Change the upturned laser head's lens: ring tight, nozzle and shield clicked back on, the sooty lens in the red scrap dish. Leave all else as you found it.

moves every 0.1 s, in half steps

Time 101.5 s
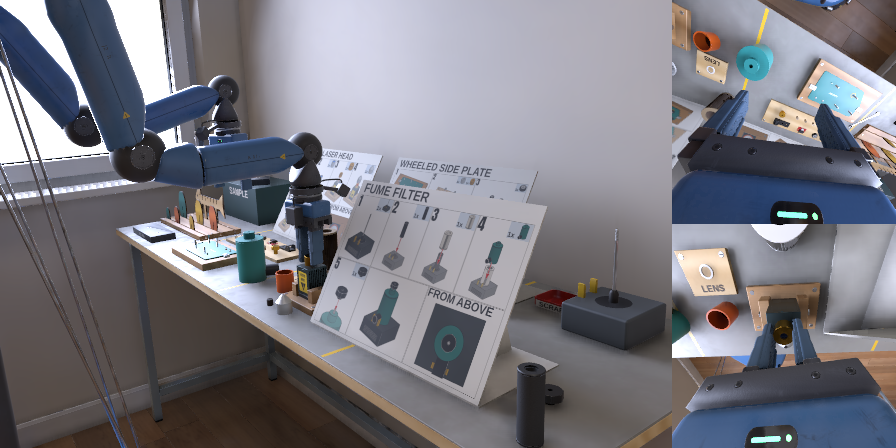C513 R482596544500600500566500425026e412531508 L433564607500600500424500565094e358520583

hold
R500500500500492500500
R500498500500452500500
R500498500500412500500
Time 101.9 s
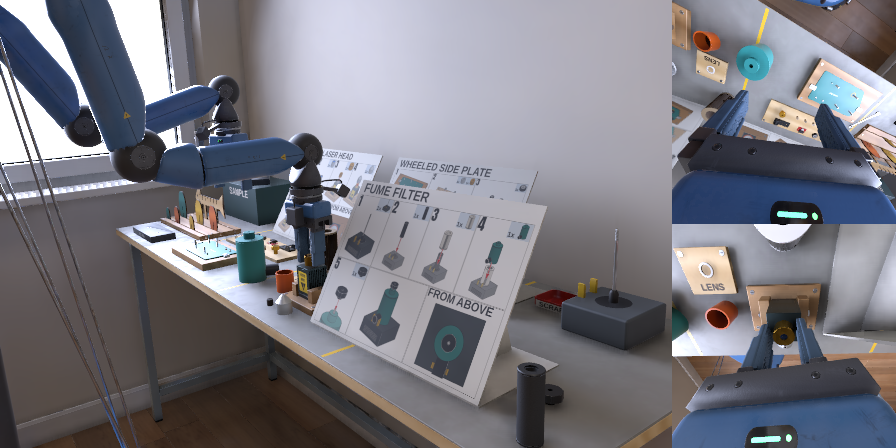C513 R483596544500600500575500434035e412531508 L433564607500600500424500565094e358520583

R500498500500394500500
R500500500500390500500
R500500500500390500500
R500500500500390500500
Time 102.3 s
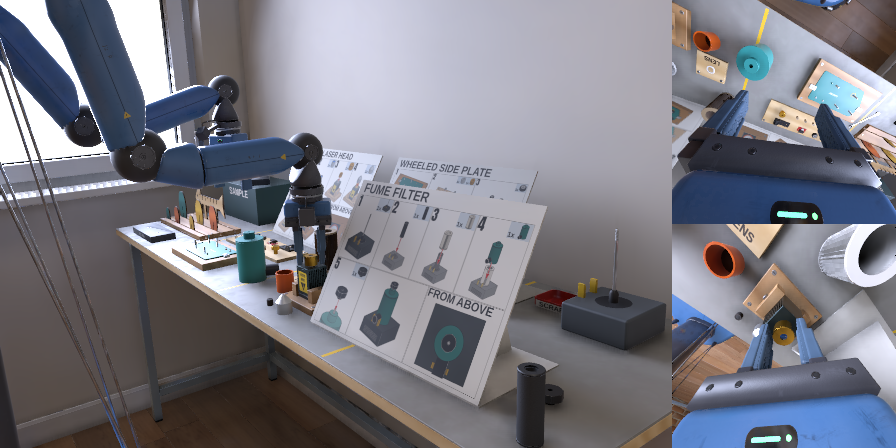C513 R483596544500600500600500509035e412531508 L433564607500600500424500565094e358520583

R498498500500390500500
R498498500500390500500
R500500500500390500500
R500500500500390500500
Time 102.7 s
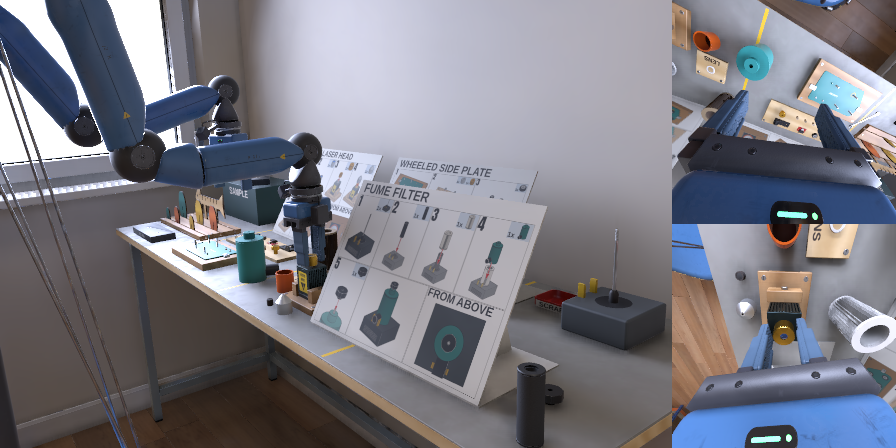C513 R482596544500600500568500573035e412531508 L433564607500600500424500565094e358520583

R500500500500390500500
R500500500500390500500
R500500500500390500500
R500498500500390500500
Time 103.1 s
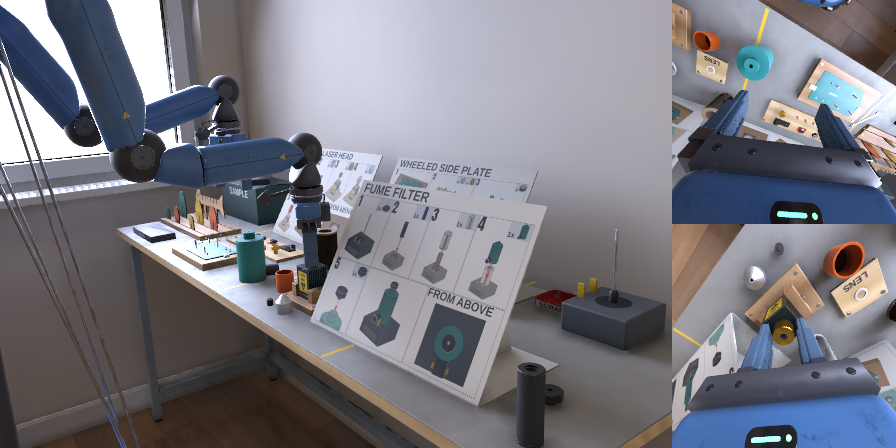C513 R483596544500600500481500598035e412531508 L433564607500600500424500565094e358520583

R500498498500390500500
R500500498500390500500
R498500500500390500500
R498500500500390500500
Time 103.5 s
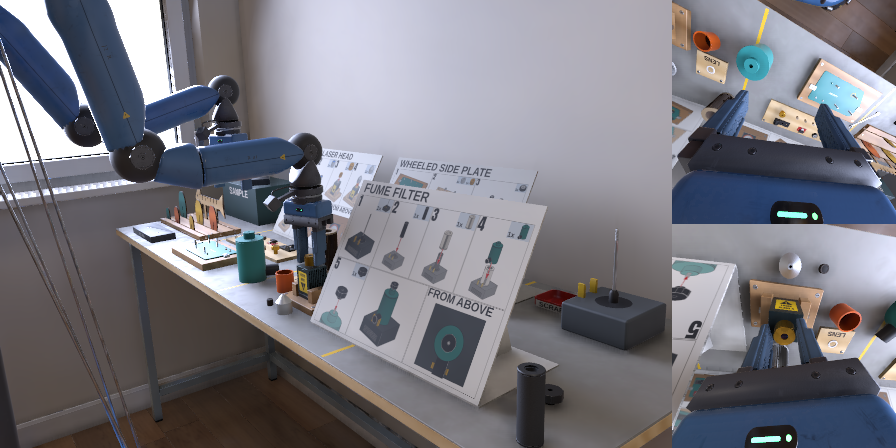C513 R482596544500600500415500552035e411531508 L433564607500600500424500565094e358520583

R500498500500390500500
R500498500500390500500
R500500500500390500500
R500500500500398500481
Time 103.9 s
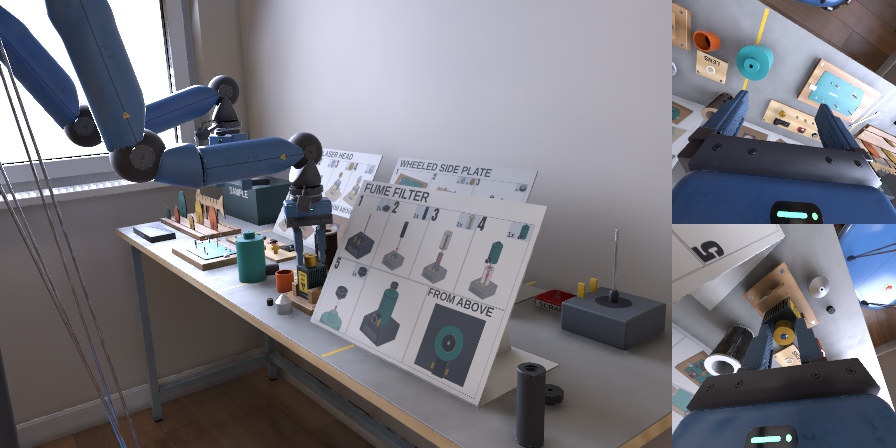C513 R482596544500600500404500472035e412531508 L433564607500600500424500565094e358520583

R500498500500438500500
R500498500500478500500
hold
hold
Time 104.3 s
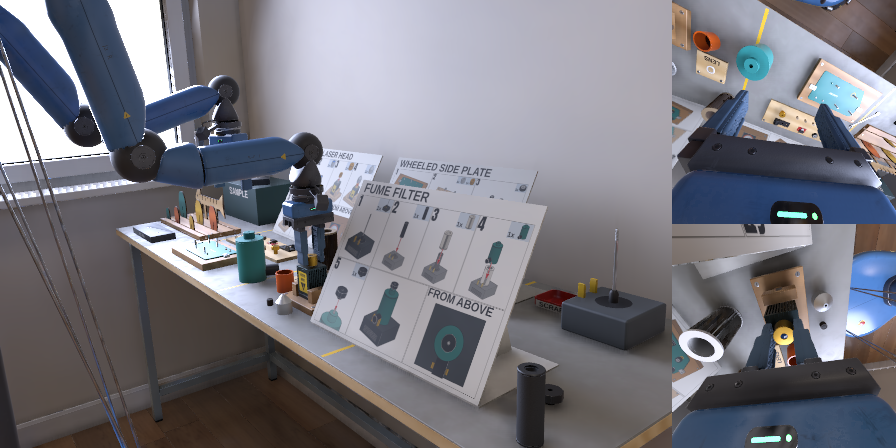C513 R482596544500600500416500446027e412531508 L433564607500600500424500565094e358520583

R500500500
hold
hold
R500500500500546498500
R500500500500592500500
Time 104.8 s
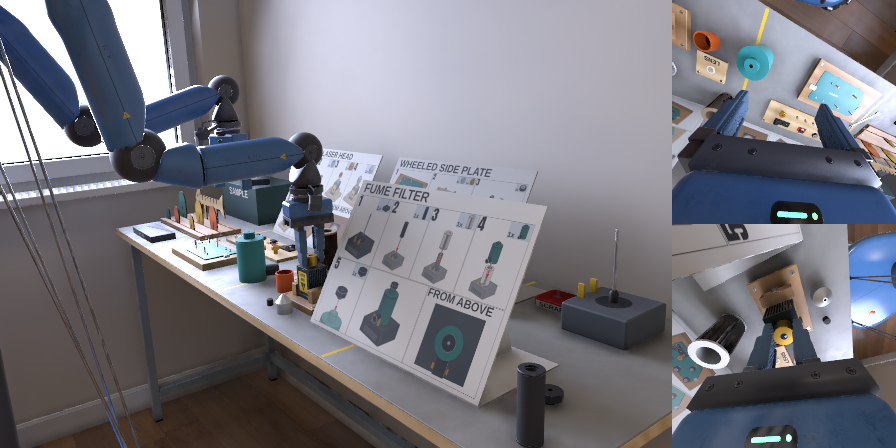C513 R482596544500600500405500468026e412531508 L433564607500600500424500565094e358520583

R500500500500608500500
R500500500500610500500
R500500500500610500500
R500500500500610500500
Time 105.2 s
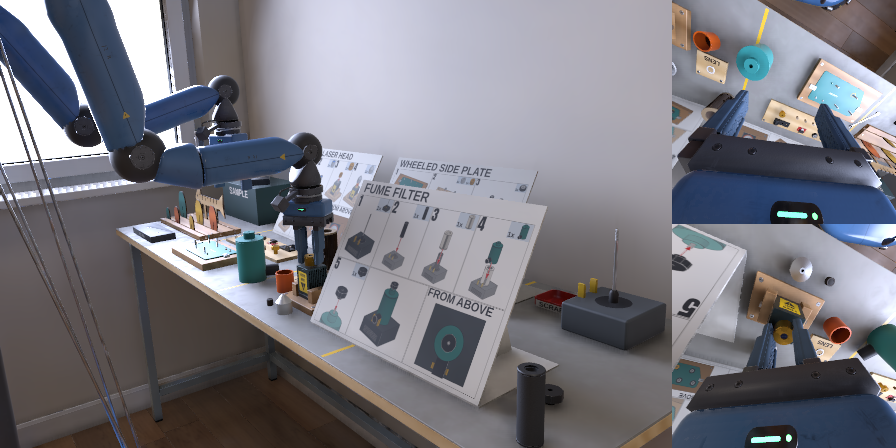C513 R482596544500600500412500548026e412531508 L433564607500600500424500565094e358520583

R500500500500610500500
R500500500500610500500
R500500500500610500500
R500500500500610500500
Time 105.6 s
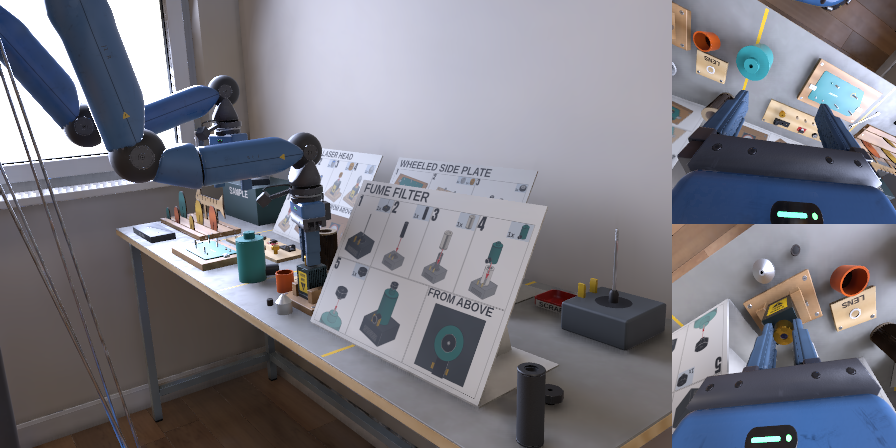C513 R482596544500600500476500597026e411531508 L433564607500600500424500565094e358520583

R500500500500610500500
R500500500500610500500
R500500500500610500500
R500500500500610500500
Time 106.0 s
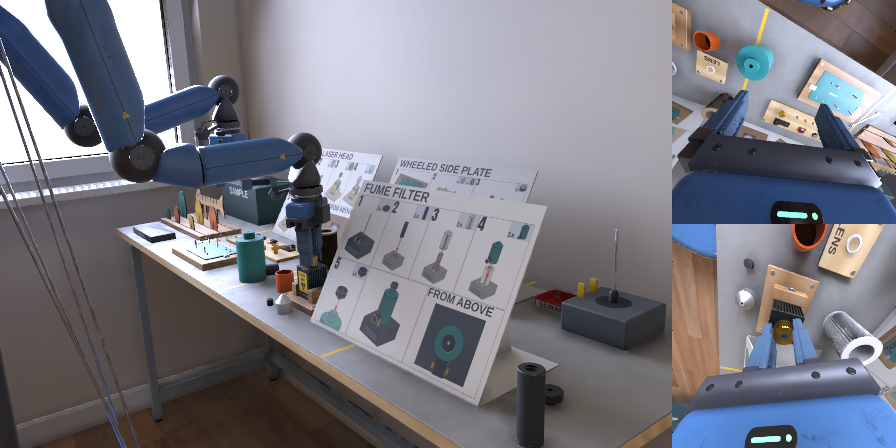C513 R482596544500600500556500583026e411531508 L433564607500600500424500565094e358520583

R500500500500610500500
R500500500500610500500
R500502500500610500500
R500502500500610500500
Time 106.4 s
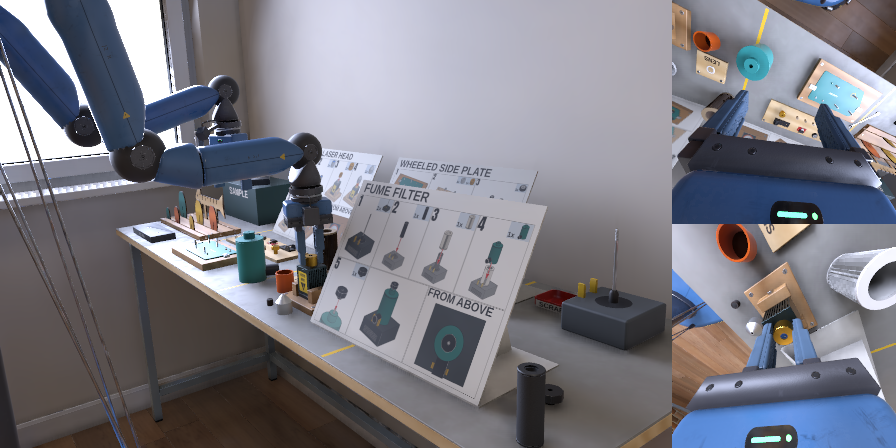C513 R482596544500600500599500514026e412531508 L433564607500600500424500565094e358520583

R500502500500610500500
R500502500500610500500
R500502500500610500500
R500502500500602500510
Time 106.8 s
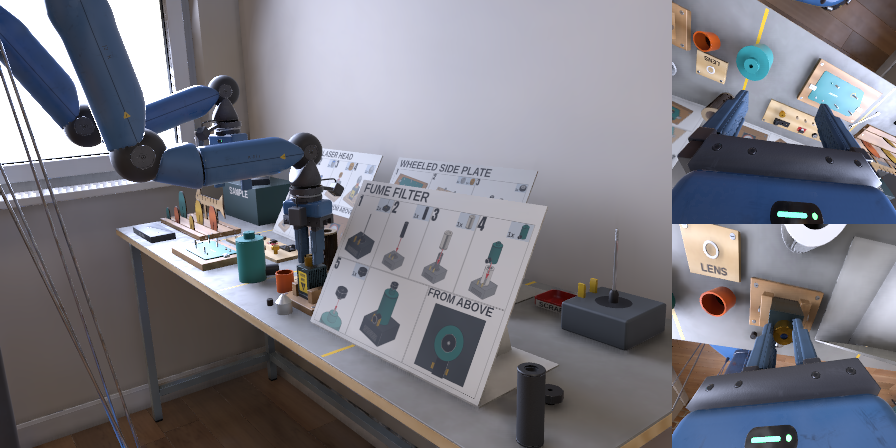C513 R482596544500600500578500437026e412531508 L433564607500600500424500565094e358520583

R500502500500564500509
hold
hold
R500500500500500500500
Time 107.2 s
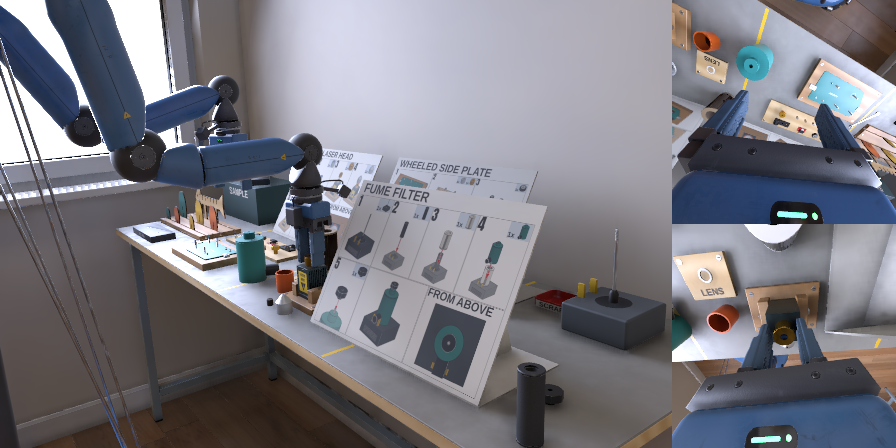C513 R482596544500600500565500424035e412531508 L433564607500600500424500565094e358520583

hold
R500500500500492500500
R500500500500458500500
R500498500500422500500
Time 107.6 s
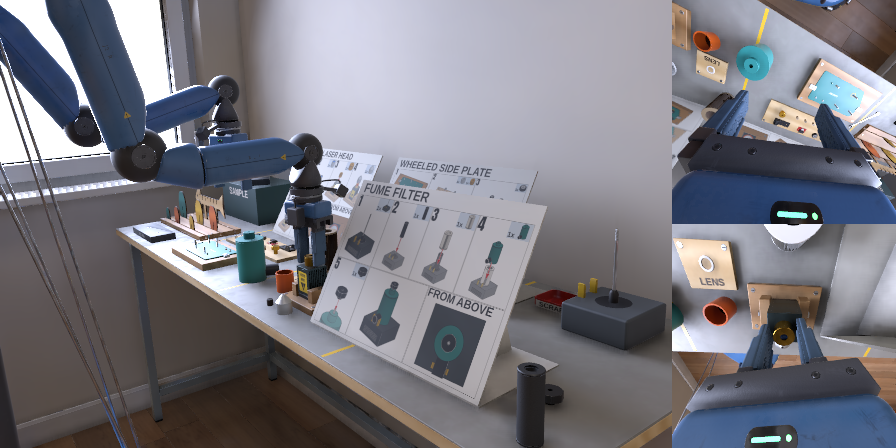C513 R483596544500600500579500439035e412531508 L433564607500600500424500565094e358520583

R500498500500404500500
R500500500500400500500
R500500500502400500500
R498498500502408500481
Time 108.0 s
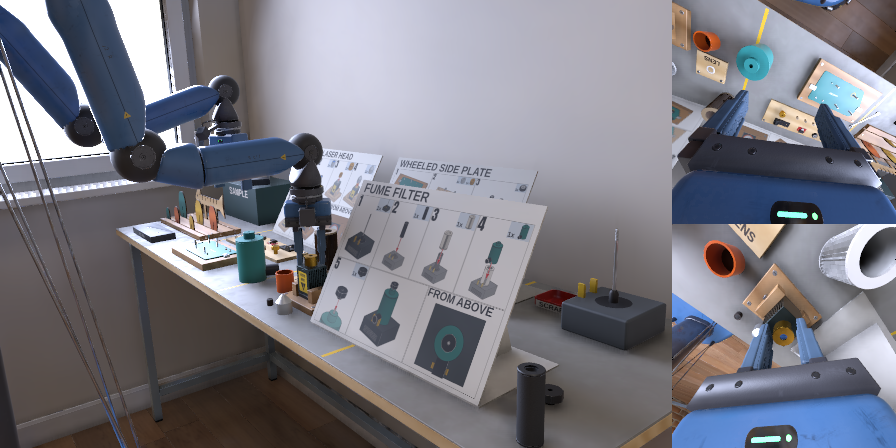C513 R483596544500600500600500509035e412531508 L433564607500600500424500565094e358520583

R498498500500444500500
R500500500500480500500
hold
hold
hold
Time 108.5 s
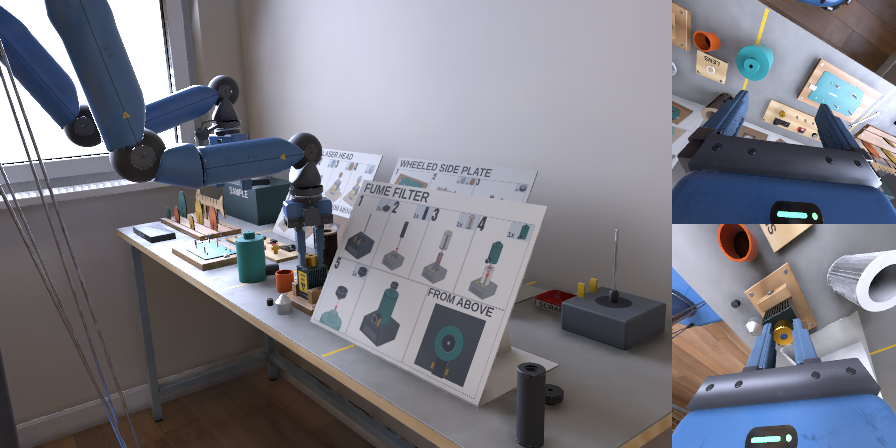C513 R482596544500600500597500526027e412531508 L433564607500600500424500565094e358520583

R500500500500538500500
R500500500500576500500
R500500500500590500500
R500500500500590500500
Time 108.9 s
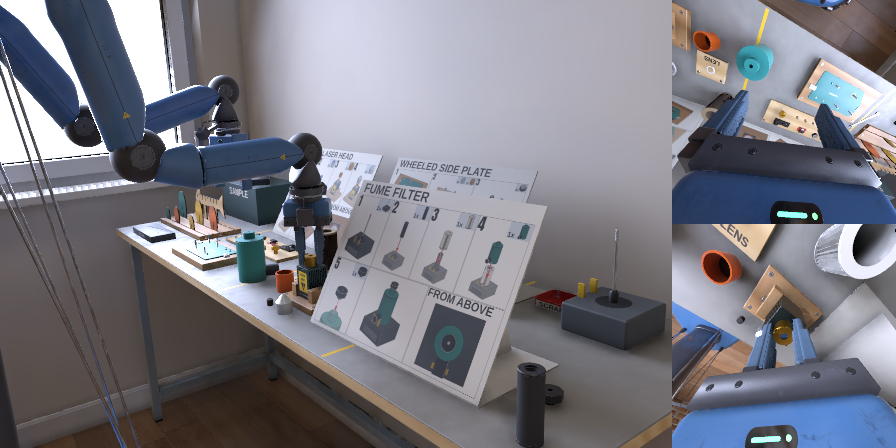C513 R482596544500600500598500481027e412531508 L433564607500600500424500565094e358520583

R500500500500586500500
R500500500500580500500
R500500500500564500500
R500500498500546500500
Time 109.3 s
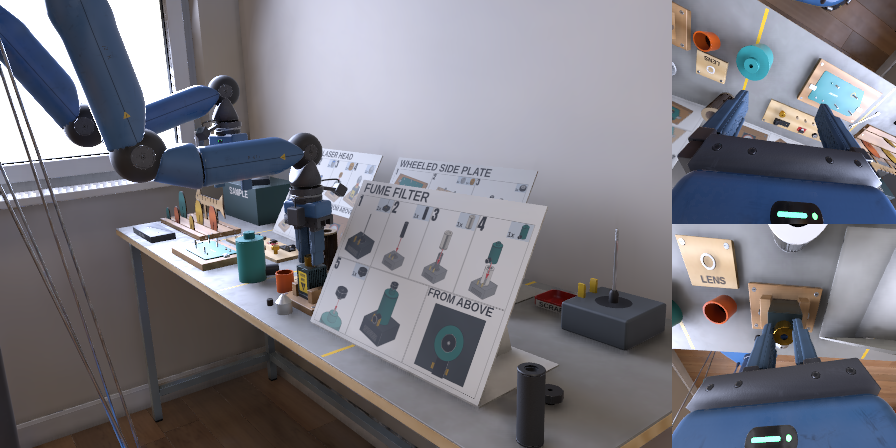C513 R483596544500600500573500432027e412531508 L433564607500600500424500565094e358520583

R500500498500528500500
R500500500
hold
hold
R500500500500500500514
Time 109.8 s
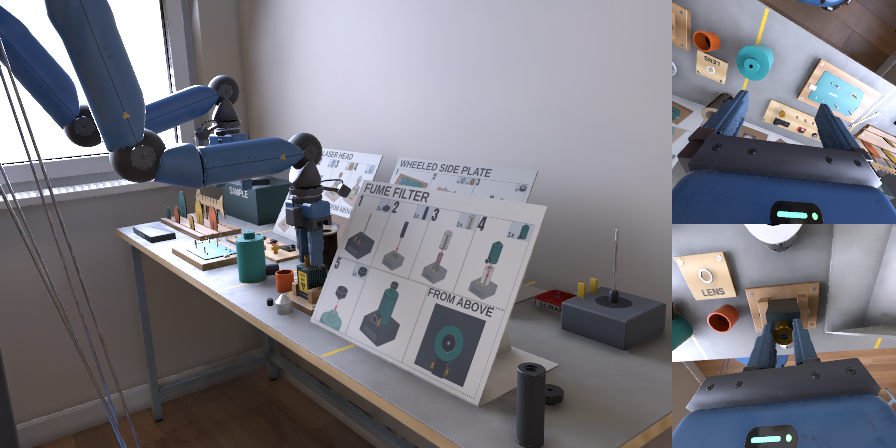C513 R482596544500600500565500424026e412531508 L433564607500600500424500565094e358520583

hold
hold
hold
hold
hold
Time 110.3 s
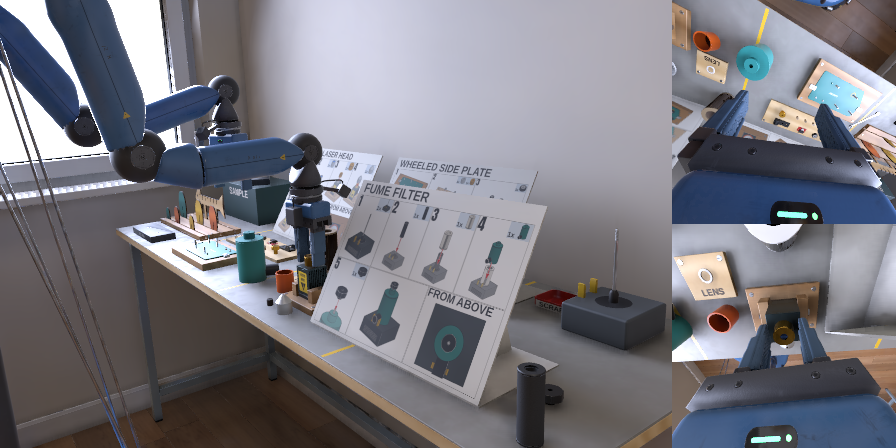C513 R483596544500600500565500424040e412531508 L433564607500600500424500565094e358520583

hold
hold
R498486498
R494472497500492500512
R485464490500452500500
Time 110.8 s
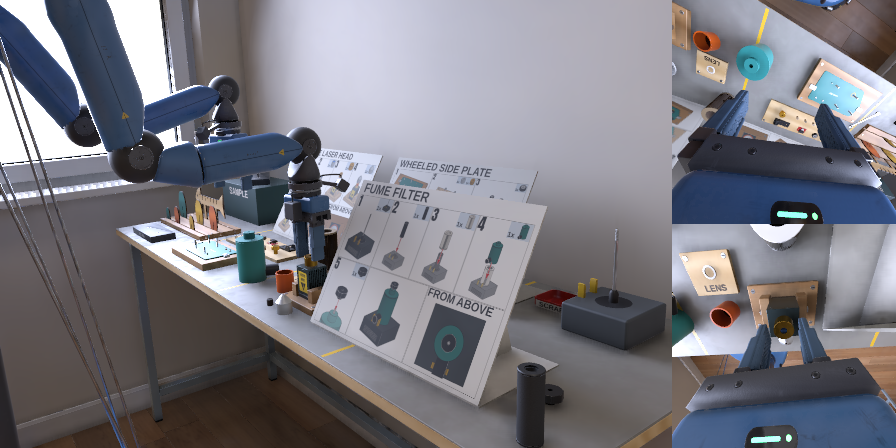C513 R482592544500600500570500429040e411531507 L433564607500600500424500565094e358520583

R474464482500410500500
R464474474500390500500
R454488469500386500500
R452508468498384500500
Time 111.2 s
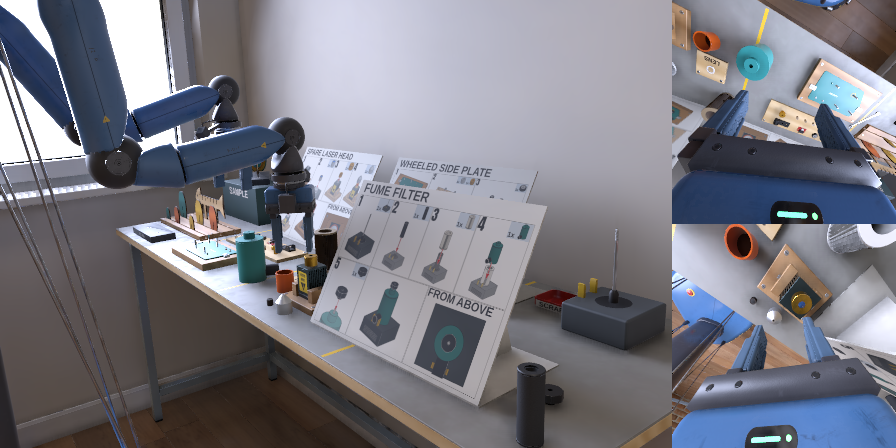C513 R473588538500600500600500503052e403533503 L433564607500600500424500565094e358520583

R460526472498386500500
R472542482500386502500
R485550490500386502500
R493550495500384500500
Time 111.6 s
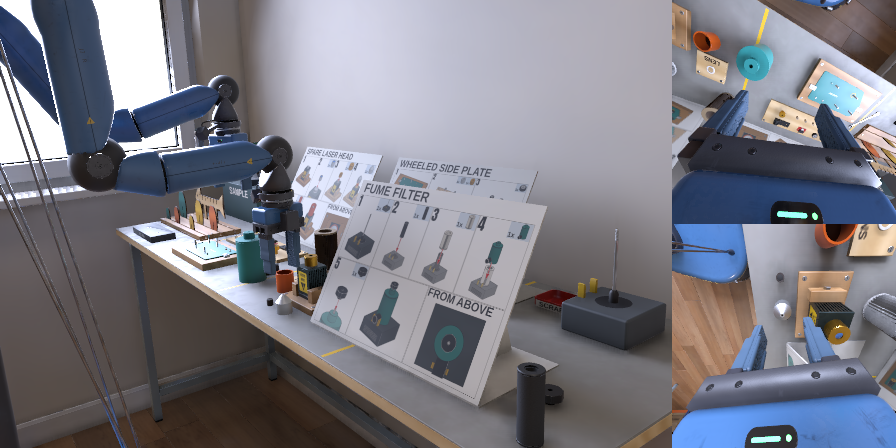C513 R468597534500600500563500578052e396533500 L433564607500600500424500565094e358520583

R496544497500384500500
R498536498500386500500
R500530500500386500500
R500522500500386500500
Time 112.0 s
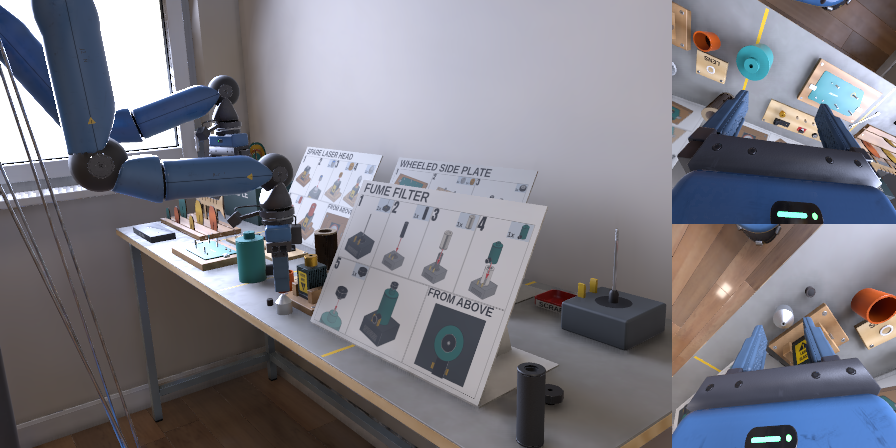C513 R468605534500600500491500600052e397533500 L433564607500600500424500565094e358520583

R500516500500392500500
R500512500500432500500
R500508500
hold
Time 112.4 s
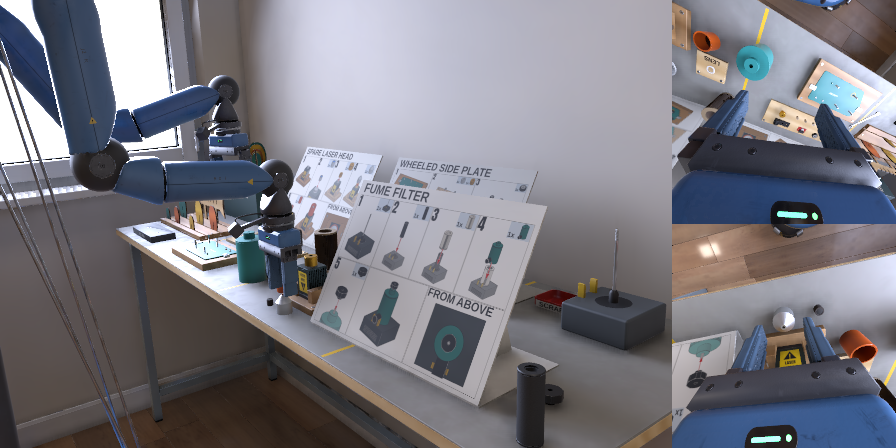C513 R468608534500600500443500582052e397533500 L433564607500600500424500565094e358520583

R498500500500500500500
hold
hold
R500518498
R500534498
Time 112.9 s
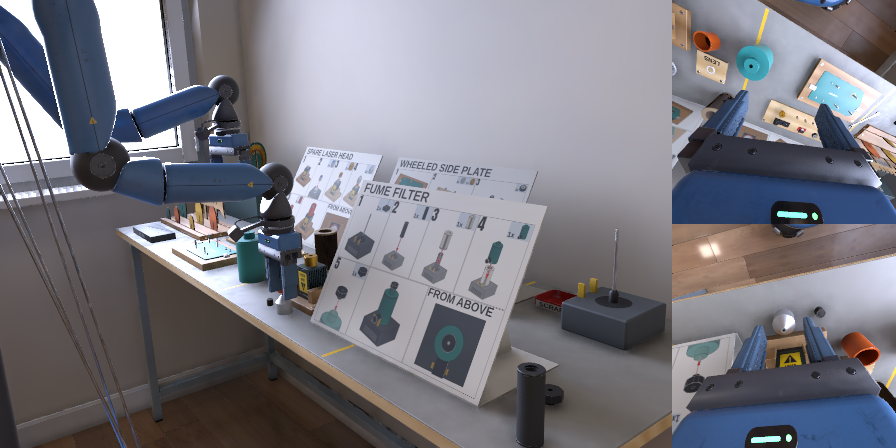C513 R468610534500600500443500582052e397533500 L433564607500600500424500565094e358520583

R500536500
R498528500
R498520500
R500514500500500500470
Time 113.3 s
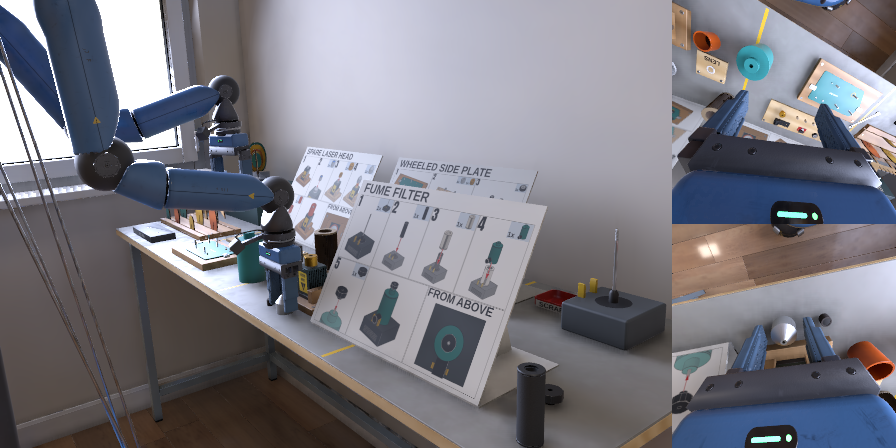C513 R467616534500600500443500582052e399533501 L433564607500600500424500565094e358520583

R500506500
R500502500
hold
hold
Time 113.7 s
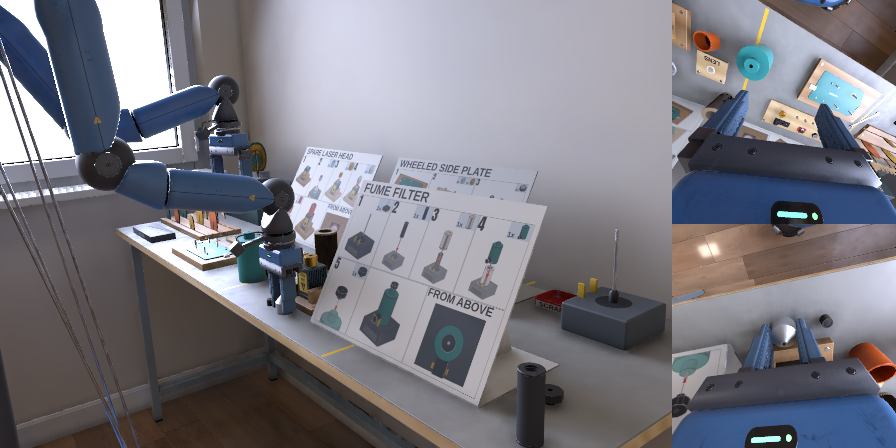C513 R467617534500600500443500582034e399533501 L433564607500600500424500565094e358520583

hold
hold
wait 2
R500472500
R502444500
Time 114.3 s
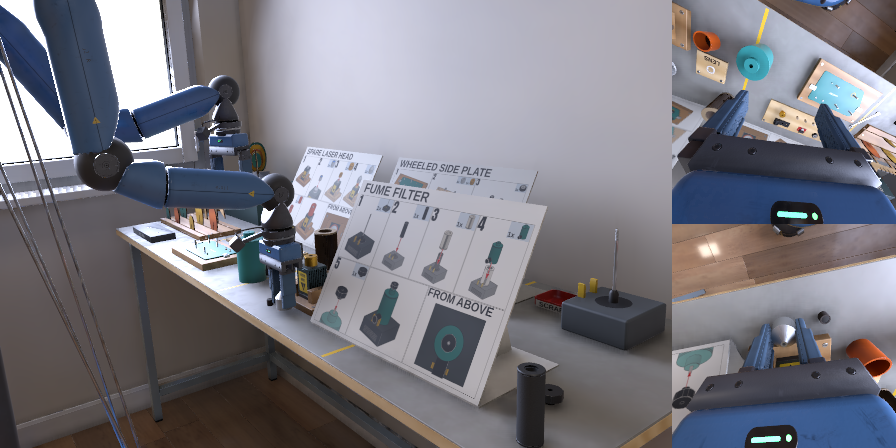C513 R468613534500600500443500582033e399533501 L433564607500600500424500565094e358520583

R507424505
R515412510500500500500
R527408520
R538416528
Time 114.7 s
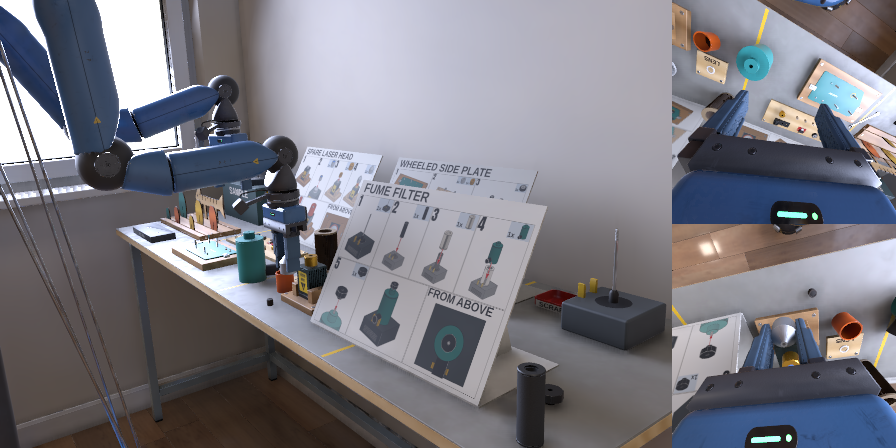C513 R472594537500600500443500582033e399533501 L433564607500600500424500565094e358520583

R547432534
R549450534
R538482526
R526510518
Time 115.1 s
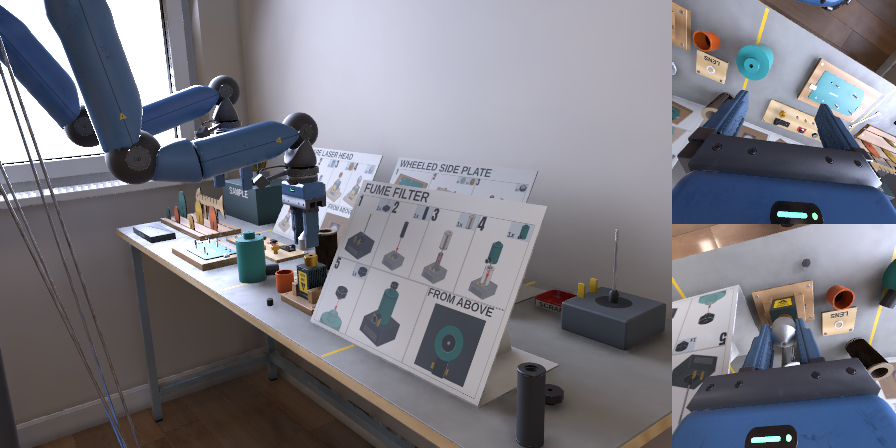C513 R481586544500600500443500582033e410532507 L433564607500600500424500565094e358520583

R513518508
R504514503
R500508500
hold
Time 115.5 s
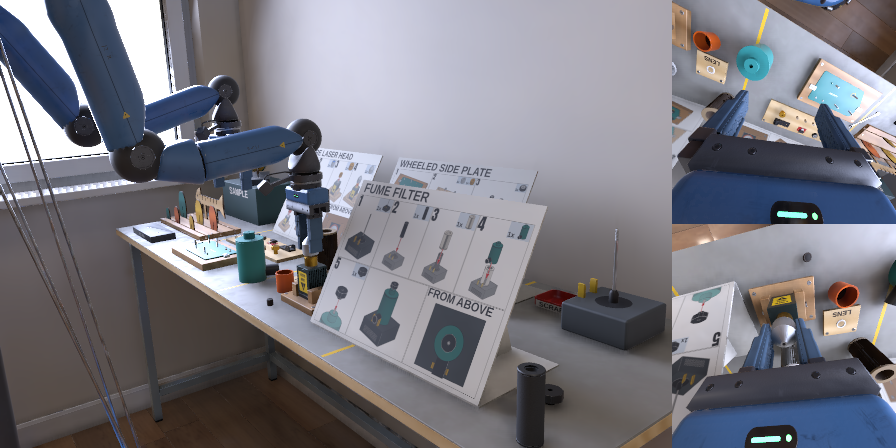C513 R482589544500600500443500582033e411531508 L433564607500600500424500565094e358520583

hold
R498502500
R498504500
R500508500
R500508500
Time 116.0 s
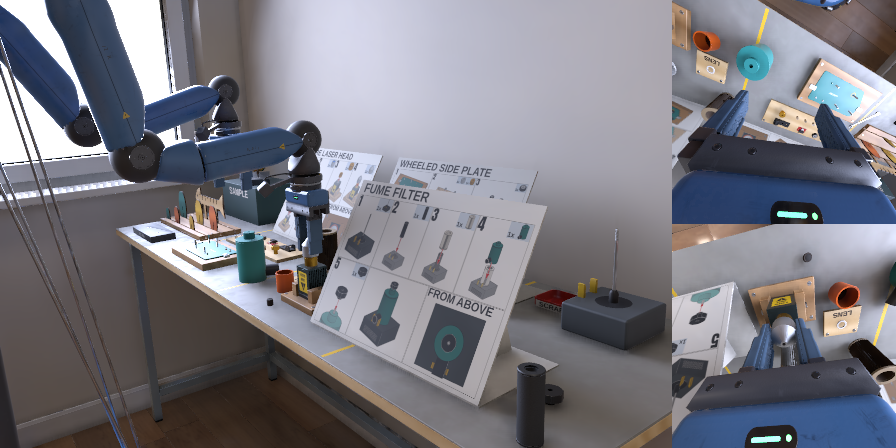C513 R482590544500600500443500582033e411531508 L433564607500600500424500565094e358520583

hold
hold
hold
R498516500
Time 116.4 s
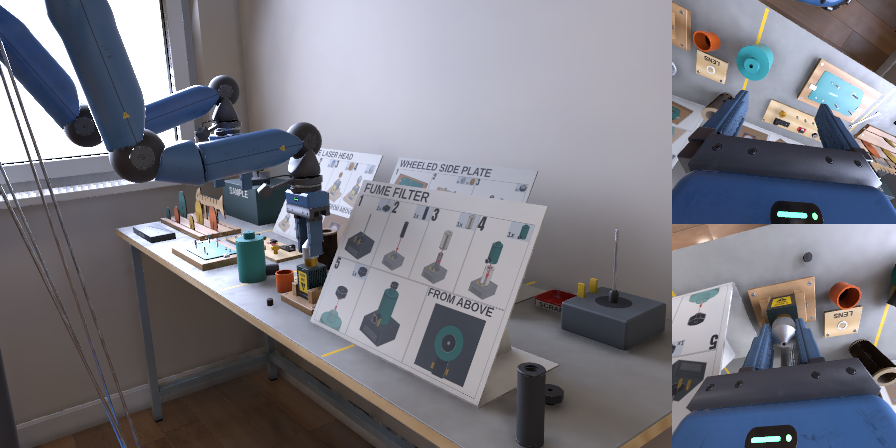C513 R482591544500600500443500582033e411531508 L433564607500600500424500565094e358520583

R498532498
R498532498
R498526498
R498532498
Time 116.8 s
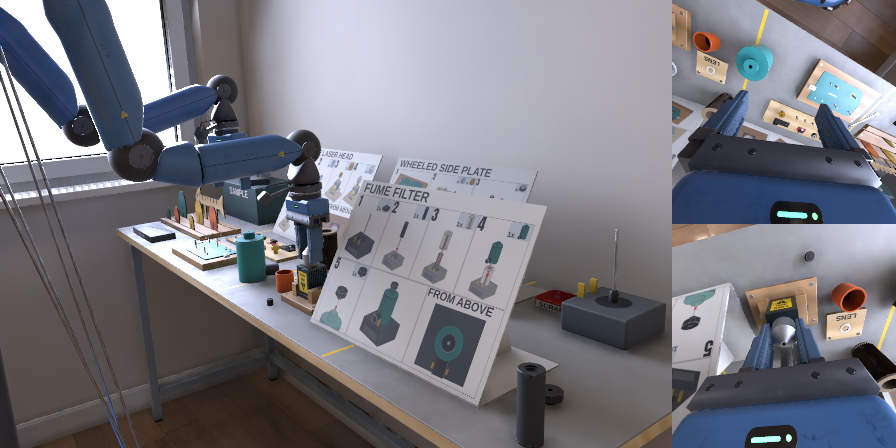C513 R482595544501600500443500582033e412531508 L432564607501600500424500565094e358520583

R498536498
hold
hold
hold
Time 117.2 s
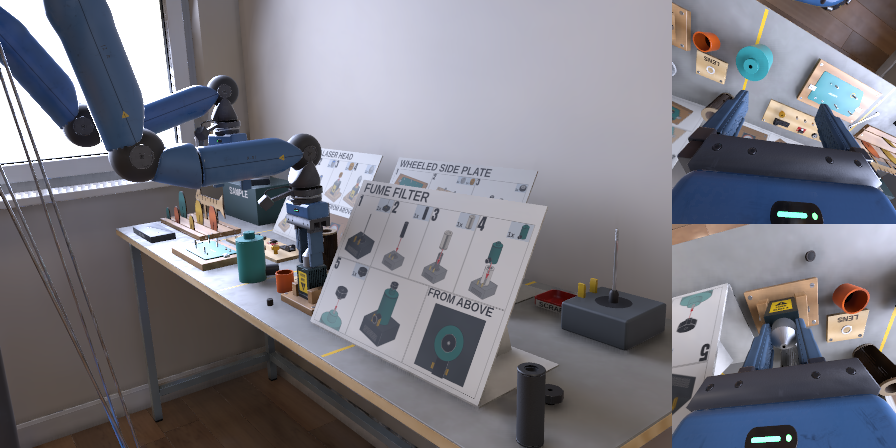C513 R482596544501600500443500582033e412531508 L433564607500600500424500565094e358520583

hold
R498508498
R500498500
R500496500
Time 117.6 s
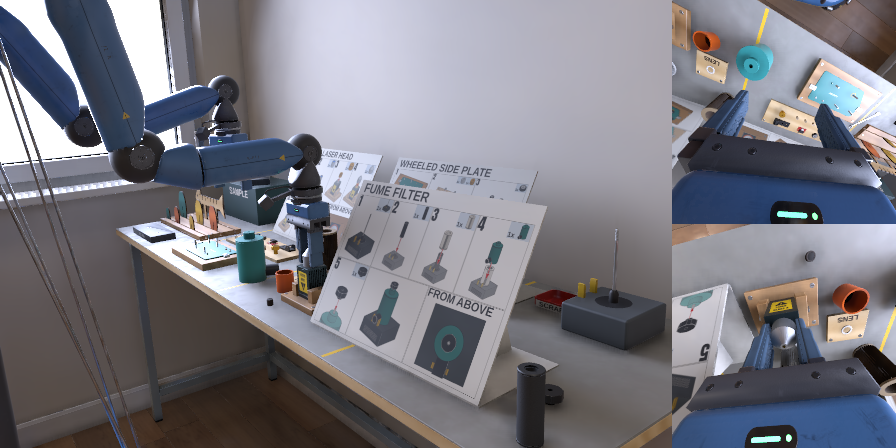C513 R482596544500600500443500582033e411531508 L433564607500600500424500565094e358520583

R500494500
hold
hold
R500494500500500500513
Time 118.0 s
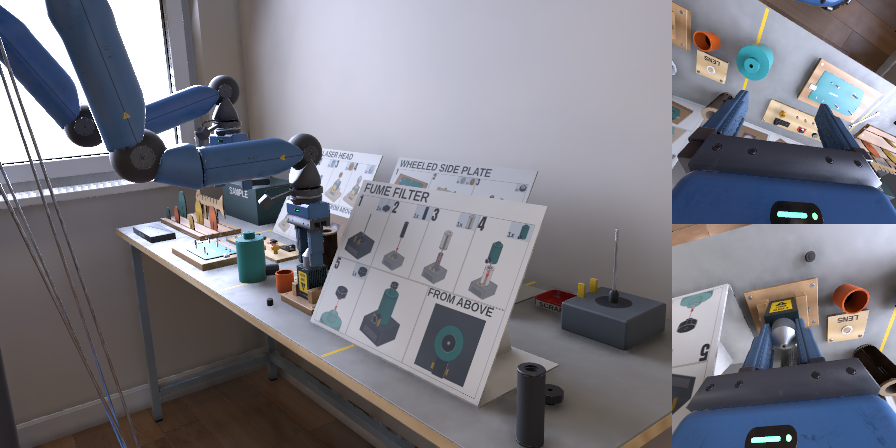C513 R482596544500600500443500582033e411531508 L433564607500600500424500565094e358520583

hold
hold
hold
hold
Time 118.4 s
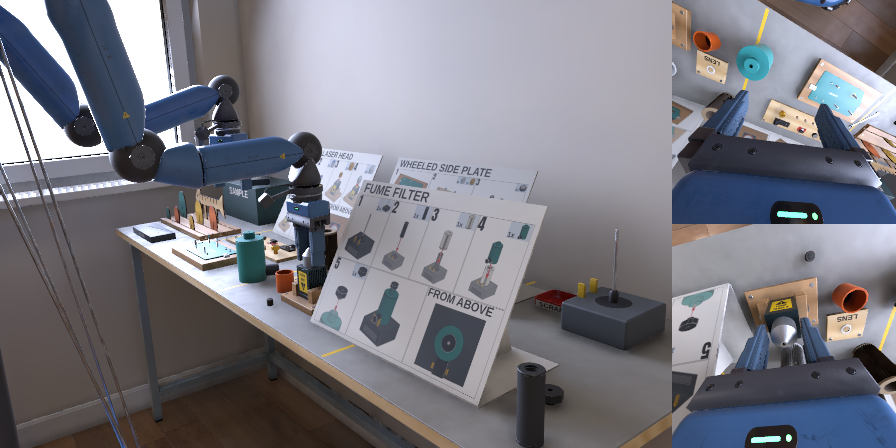C513 R482596544500600500443500582046e411531508 L433564607500600500424500565094e358520583

hold
hold
R500476500
R495450503500500500516
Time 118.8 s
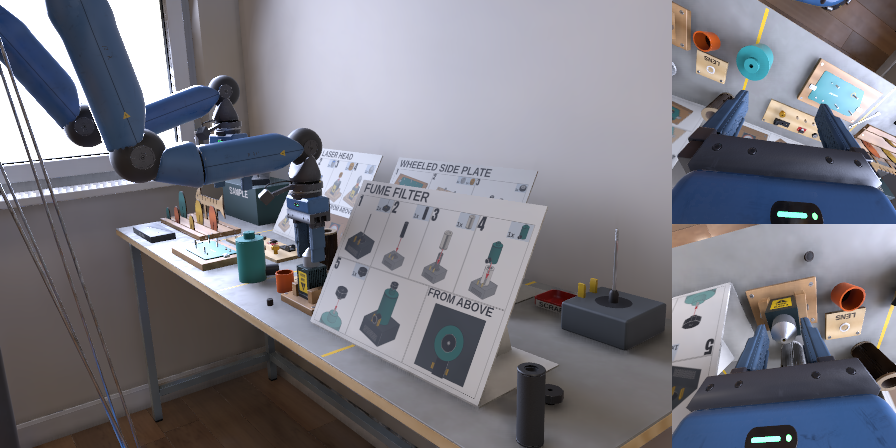C513 R483592544500600500443500582046e411531508 L433564607500600500424500565094e358520583

R485440520
R472448538
R459482556
R453522566
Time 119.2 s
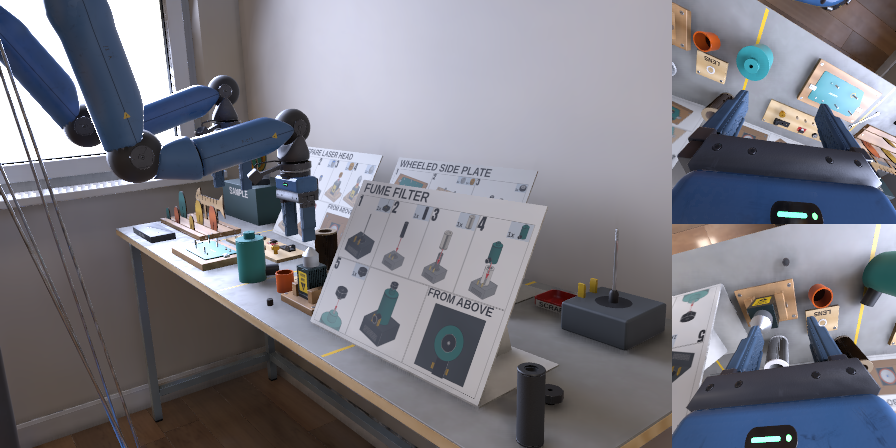C513 R476585554500600500443500582062e410531509 L433564607500600500424500565094e358520583

R455548566
R458558560
R466562547
R477560533
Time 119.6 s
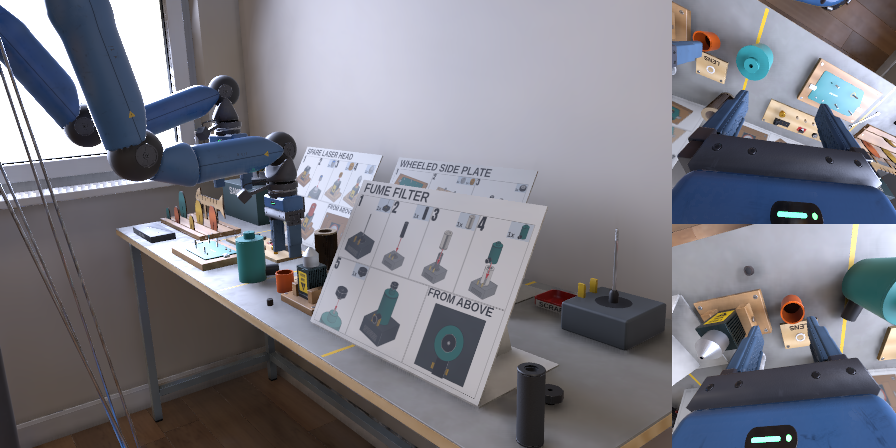C513 R467598566500600499443501582062e409531512 L433564607500600500424500565094e358520583

R487550520
R494538511
R497526504
R498518502
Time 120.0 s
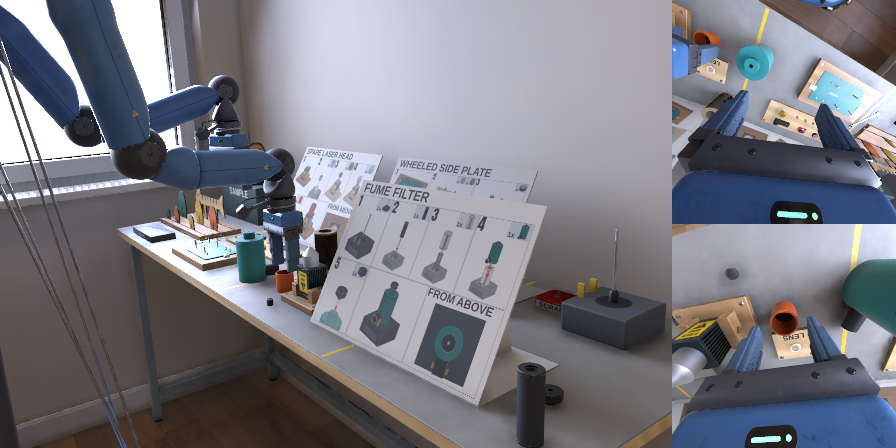C513 R466605568500600500443500583062e410531514 L433564607500600500424500565094e358520583

hold
hold
hold
R496520497
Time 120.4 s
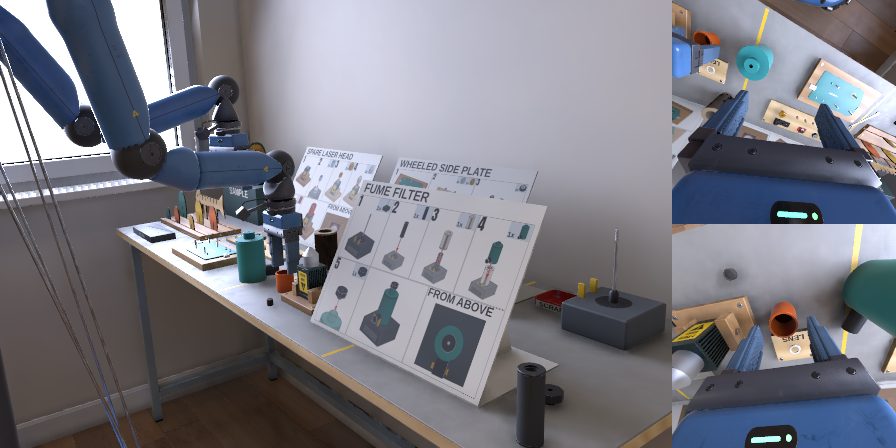C513 R466607568500600500443500582062e410531514 L433564607500600500424500565094e358520583

R494538497
R496538497
R498530500
R498522500
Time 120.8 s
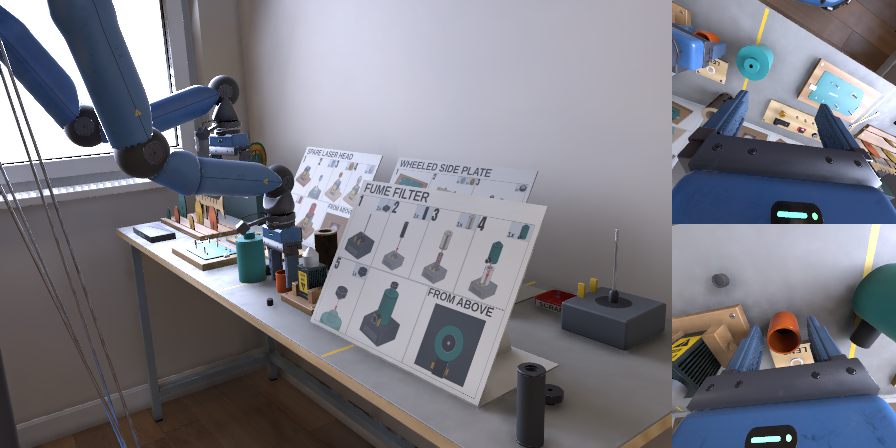C513 R465614568500600500443500582062e411530515 L433564607500600500424500565094e358520583

R500514500500500500467
R500506500
R500502500
hold
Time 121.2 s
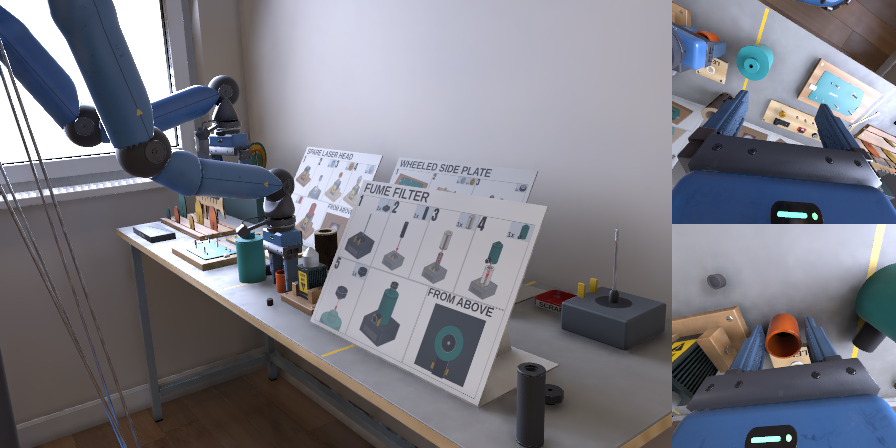C513 R465616568500600500443500582048e411530515 L433564607500600500424500565094e358520583

hold
hold
hold
hold
R500474498
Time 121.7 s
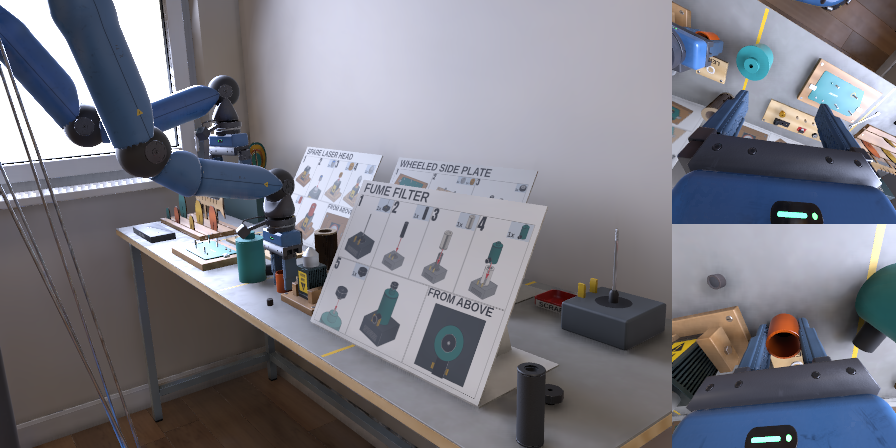C513 R465616568500600500443500582040e411530515 L433564607500600500424500565094e358520583

R503444494
R508424487
R516414478
R526414466
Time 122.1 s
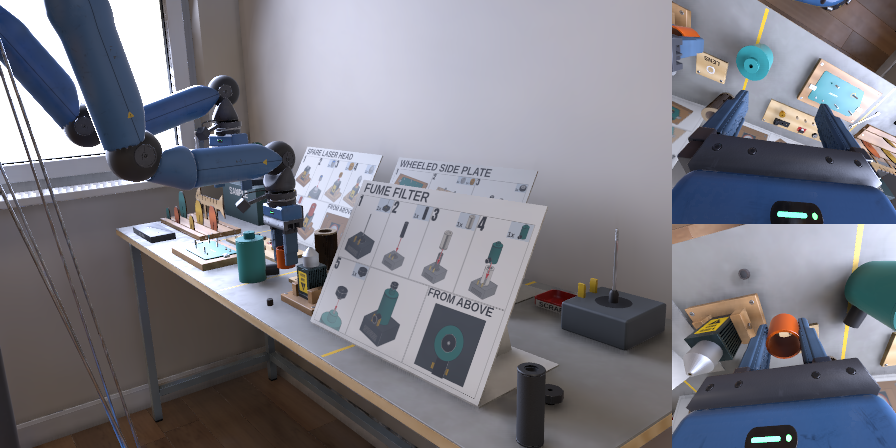C513 R468599564500600500443500582040e408531512 L433564607500600500424500565094e358520583

R533418455
R539430445
R546440438
R548458439
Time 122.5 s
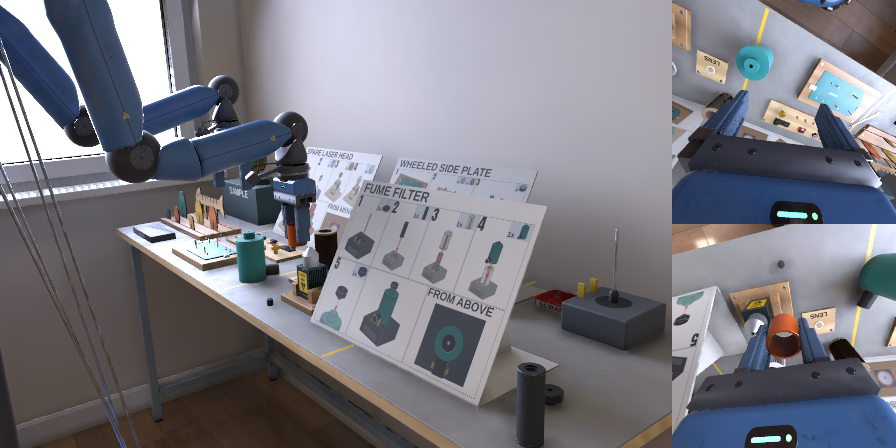C513 R477584552500600500443500582040e409531509 L433564607500600500424500565094e358520583

R543478444
R531504458
R516524476
R507524491
